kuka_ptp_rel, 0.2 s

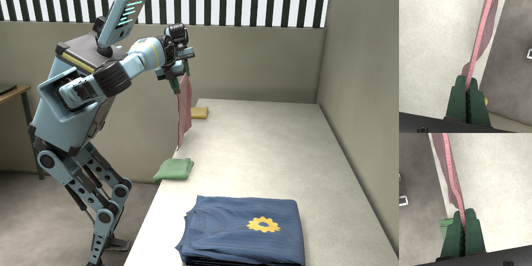R joints 145 39 -87 112 106 -84 -16, 466 -108 1105, 24 21 -95, 97 1 25, 3. L joints 131 42 -69 114 99 -101 -18, 466 162 1106, 24 -12 -96, -97 0 -24, 3. Torso joints 385. Base. Camera 729 -1481 1540, -11 90 -41, 99 12 0

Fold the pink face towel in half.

R: PTP_REL {A1 -2.17, A2 -0.12, A3 -0.68, A4 -0.39, A5 -0.72, A6 0.71, A7 -0.47}
R: GRIP(0.0)
L: PTP_REL {A1 -2.07, A2 0.06, A3 -0.79, A4 -0.16, A5 -1.04, A6 0.91, A7 -0.55}
L: GRIP(0.0)
